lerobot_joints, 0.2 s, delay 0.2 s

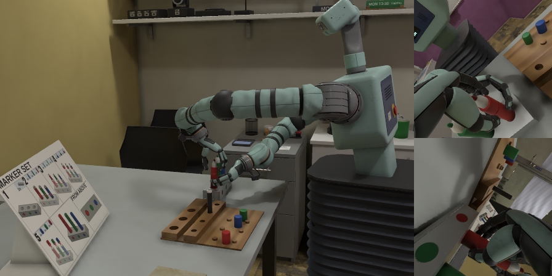R joints 69 18 -84 87 -15 -34 22, 512 167 66, 90 28 -34, -30 95 0, 20, tips 13 22 104, 20 54 106, 5 54 106. L joints 93 42 -92 63 -91 117 11, 516 167 115, 0 1 -100, 96 26 0, 38, tips 13 -13 104, 20 -64 105, 6 -65 105. Torso joints 196. Base. Camera -231 1541 610, 48 -85 -24, -88 -48 -3
{"right_j1.pos": 68.8, "right_j2.pos": 18.1, "right_j3.pos": -84.3, "right_j4.pos": 86.7, "right_j5.pos": -14.9, "right_j6.pos": -33.8, "right_j7.pos": 21.9, "right_grip.pos": 25, "right_thumb_x.pos": 13.3, "right_thumb_y.pos": 21.7, "right_thumb_z.pos": 104.5, "right_index_x.pos": 19.8, "right_index_y.pos": 54.2, "right_index_z.pos": 105.7, "right_middle_x.pos": 5.4, "right_middle_y.pos": 54.1, "right_middle_z.pos": 105.5, "left_j1.pos": 92.8, "left_j2.pos": 41.8, "left_j3.pos": -92.0, "left_j4.pos": 62.5, "left_j5.pos": -90.7, "left_j6.pos": 116.6, "left_j7.pos": 11.3, "left_grip.pos": 48, "left_thumb_x.pos": 12.6, "left_thumb_y.pos": -13.3, "left_thumb_z.pos": 103.8, "left_index_x.pos": 20.3, "left_index_y.pos": -64.0, "left_index_z.pos": 104.9, "left_middle_x.pos": 5.5, "left_middle_y.pos": -64.6, "left_middle_z.pos": 105.0, "t1.pos": 195.8, "forward.pos": 0.0, "left.pos": 0.0, "turn_left.pos": 0.0}

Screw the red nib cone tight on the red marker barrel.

{"right_j1.pos": 68.8, "right_j2.pos": 18.1, "right_j3.pos": -84.3, "right_j4.pos": 86.6, "right_j5.pos": -14.9, "right_j6.pos": -33.8, "right_j7.pos": 22.0, "right_grip.pos": 6, "right_thumb_x.pos": 15.2, "right_thumb_y.pos": 36.4, "right_thumb_z.pos": 100.4, "right_index_x.pos": 18.5, "right_index_y.pos": 44.5, "right_index_z.pos": 102.8, "right_middle_x.pos": 5.0, "right_middle_y.pos": 47.0, "right_middle_z.pos": 102.7, "left_j1.pos": 79.5, "left_j2.pos": 55.5, "left_j3.pos": -74.2, "left_j4.pos": 78.8, "left_j5.pos": -81.1, "left_j6.pos": 87.2, "left_j7.pos": 67.2, "left_grip.pos": 48, "left_thumb_x.pos": 12.7, "left_thumb_y.pos": -12.9, "left_thumb_z.pos": 104.1, "left_index_x.pos": 20.3, "left_index_y.pos": -64.1, "left_index_z.pos": 104.9, "left_middle_x.pos": 5.5, "left_middle_y.pos": -64.2, "left_middle_z.pos": 105.0, "t1.pos": 195.8, "forward.pos": 0.0, "left.pos": -0.1, "turn_left.pos": 0.0}
